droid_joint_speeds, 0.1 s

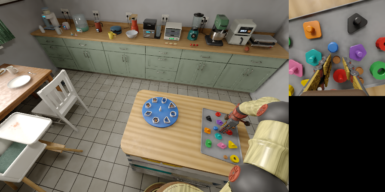R joints 20 38 25 74 1 41 -99, 664 -228 33, 1 0 -100, 98 -20 0, 35. Torso joints 307. Base. Camera 55 214 916, 62 22 -75, 33 -94 0

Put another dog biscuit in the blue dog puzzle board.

[0.00, 0.01, 0.00, -0.01, 0.00, 0.00, 0.00, 0.74, 0.000, 0.000, 0.000, 0.00]
